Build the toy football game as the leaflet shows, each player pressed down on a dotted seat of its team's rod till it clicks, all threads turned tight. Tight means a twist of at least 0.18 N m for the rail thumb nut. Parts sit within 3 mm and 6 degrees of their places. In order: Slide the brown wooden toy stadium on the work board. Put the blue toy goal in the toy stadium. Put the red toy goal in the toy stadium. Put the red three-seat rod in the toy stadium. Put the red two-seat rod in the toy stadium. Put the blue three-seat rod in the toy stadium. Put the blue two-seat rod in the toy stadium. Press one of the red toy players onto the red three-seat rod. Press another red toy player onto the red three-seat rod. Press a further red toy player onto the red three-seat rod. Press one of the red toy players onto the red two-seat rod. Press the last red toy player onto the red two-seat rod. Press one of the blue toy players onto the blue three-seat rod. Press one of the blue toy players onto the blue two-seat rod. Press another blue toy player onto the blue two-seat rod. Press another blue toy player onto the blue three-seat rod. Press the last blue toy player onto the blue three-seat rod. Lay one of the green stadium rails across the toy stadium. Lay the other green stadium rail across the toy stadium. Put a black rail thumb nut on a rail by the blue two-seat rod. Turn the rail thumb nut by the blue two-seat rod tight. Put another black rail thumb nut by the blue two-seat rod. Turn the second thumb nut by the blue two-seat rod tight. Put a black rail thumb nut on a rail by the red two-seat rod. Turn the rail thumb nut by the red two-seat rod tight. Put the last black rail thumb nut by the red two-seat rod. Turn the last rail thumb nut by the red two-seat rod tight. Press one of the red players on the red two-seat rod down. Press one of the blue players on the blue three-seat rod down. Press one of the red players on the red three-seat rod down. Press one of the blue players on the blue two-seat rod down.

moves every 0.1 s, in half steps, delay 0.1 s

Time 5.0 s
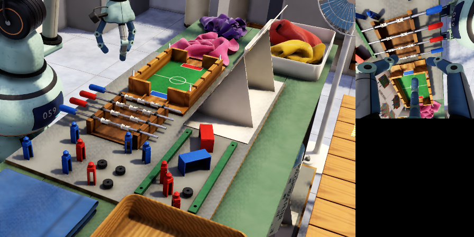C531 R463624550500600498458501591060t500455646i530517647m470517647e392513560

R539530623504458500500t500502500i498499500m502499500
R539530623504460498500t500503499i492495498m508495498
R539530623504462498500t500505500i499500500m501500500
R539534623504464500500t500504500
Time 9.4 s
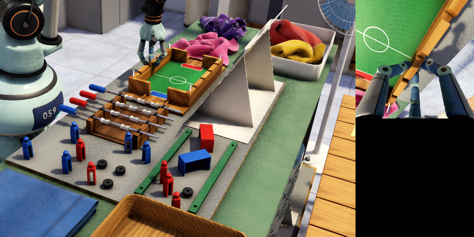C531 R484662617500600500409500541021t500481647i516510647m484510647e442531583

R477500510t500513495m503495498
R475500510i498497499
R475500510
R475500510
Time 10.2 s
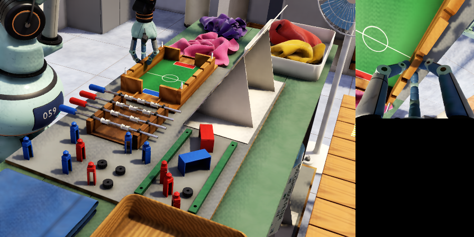C531 R476662620500600499409501541020t500480648i515508646m485508646e438530584

hold
hold
Rt500502499i500501500m500501500
Rt500499500i499500500m499500500
Rt500498500i502501500m498501500
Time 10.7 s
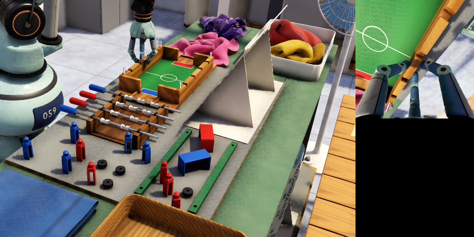C531 R475662621500600500409500541021t500479648i515508646m486508646e438530584

Rt500497500i504502500m496502500
Rt500492499i510505500m491505500
Rt500489498i510506500m490506500
Rt500493499m492505501
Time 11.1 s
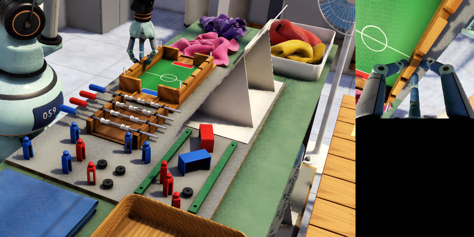C531 R475662621500600500409500541033t500473648i521511646m480511646e438529584

Rt500498500i504503501
Rt500501500
Rm499501500
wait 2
R500496500
R500488500
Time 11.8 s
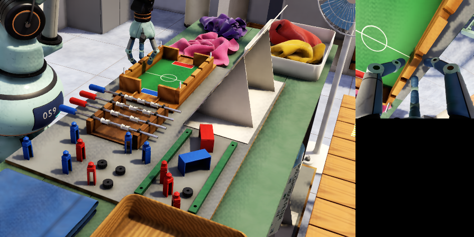C531 R475662621500600500409500541046t500469647i527515647m474515647e438529584

R500478500
R500472500
R500474500
R500478500
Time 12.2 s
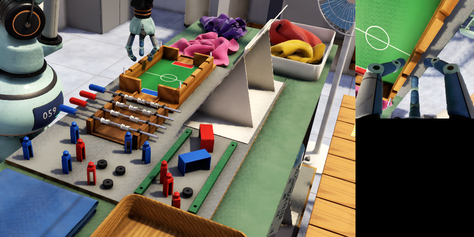C531 R475658621500600500409500541046t500469647i527515647m473515647e436528583

R500486500
hold
R500498500
hold
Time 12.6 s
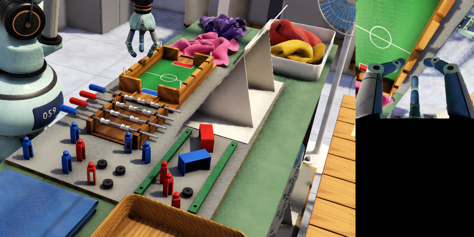C531 R475655621500600500409500541046t500469647i527515647m473515647e434526582

R500500500
R503496486500504500500t500491500i508505500m492505500
R511486463500512500500
R521484433502526500500
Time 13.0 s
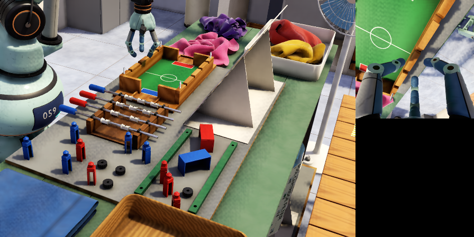C531 R475655620500600500409500542049t500467647i528516647m472516647e433526581

R531488404502540500500
R534494386500550500500
R536496382500558500500
R537498380500566500500
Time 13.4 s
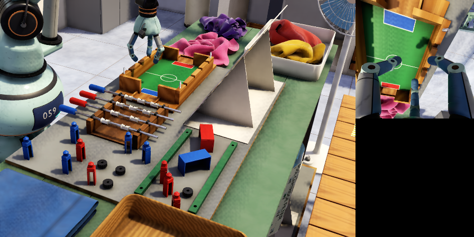C531 R481652601500600501424499565064t500460647i534520647m466520647e431524571

R537500378500572500500
R539500378500576498500
R539500380500580498500
R539500378498584498500
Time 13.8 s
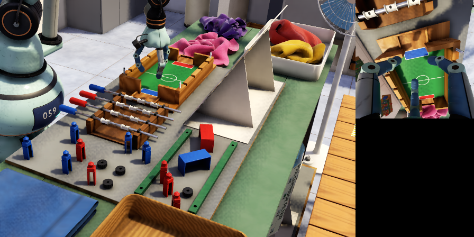C531 R489652575501600502467498595064t500460647i535520647m466520647e432524562

R537502380498584498500
R537502378498586498500
R539500378498586498500
R539500376498586498500
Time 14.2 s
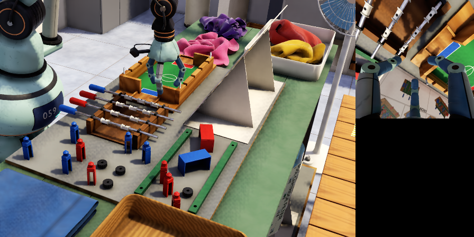C531 R498652545504600501537498593064t500460647i535520647m466520647e436527552

R539500378498584498500
R539500378498582498500
R539500380496576498500
R539502378496572498500
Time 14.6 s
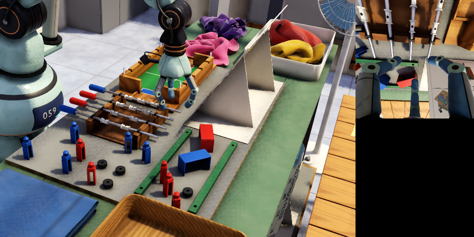C531 R506652522504600499580497560064t500460647i535520647m466520647e441531545

R539504380498568498500
R536508384498560498500
R534514386496552500500
R529522408496538500500
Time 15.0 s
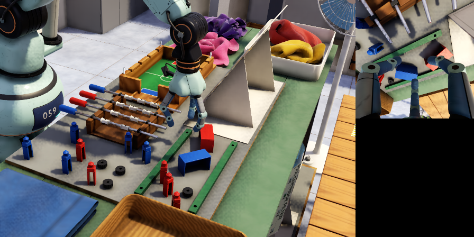C531 R514652496504600496599497513064t500460647i535520647m466520647e448541534

R520532441498524498500
R510528471498512498500
R505514488
hold
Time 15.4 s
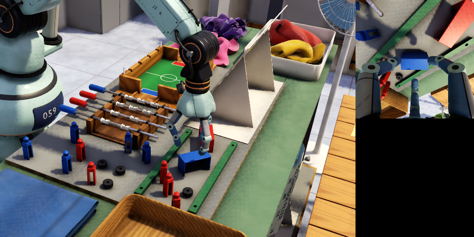C531 R518658482503600494600497493064t500460647i535520647m466520647e453550526

hold
R500500502500500500500
R500504502
R500514502
R500522502500502502500
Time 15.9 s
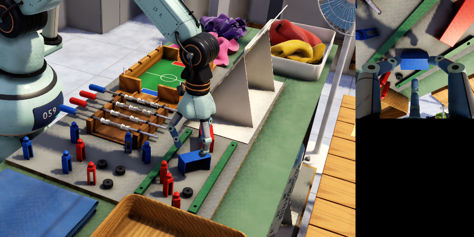C531 R518659482503600494600496492064t500460647i535520647m466520647e454551526

R500526502
R500524502
R500520500
R500514500
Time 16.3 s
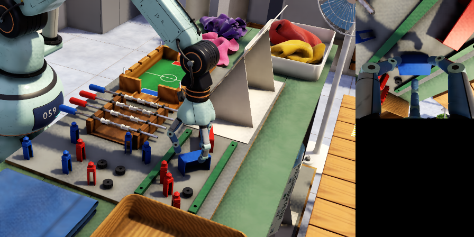C531 R518664482502600494600497491064t500460647i535520647m466520647e455553526

hold
hold
hold
Rt500510500i495497500m504497500
hold
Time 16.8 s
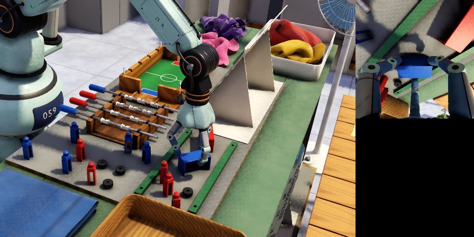C531 R518665482502600494600497491064t500460647i534520647m466520647e456554525

Rt500505500i495497500m504497500
Rt500503500i495497500m505497500
hold
Rt500502499i497499499m502499499
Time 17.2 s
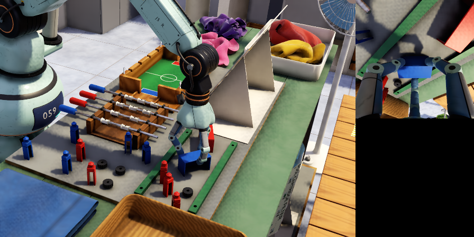C531 R518665482502600494600497491051t500468647i529516647m470517647e456554525

Rt500505499i494497498m506497498
hold
Rt500505499i494498498m507496498
Rm507495498
Rm506495498
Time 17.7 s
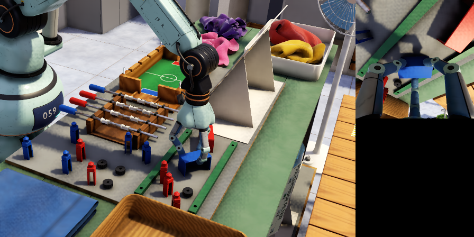C531 R518665482502600494600497491046t500471646i526514646m470518647e456554525

Ri496500499
hold
R498496500
R498488500
R500484500
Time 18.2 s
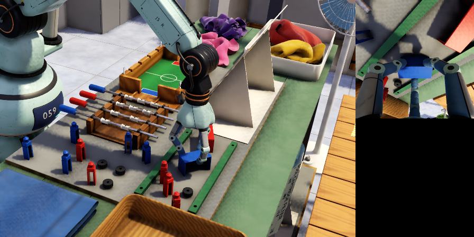C531 R518665482502600494600497491046t500471646i526514646m470517647e456554525

R502482500
R500486500i496501500
hold
hold
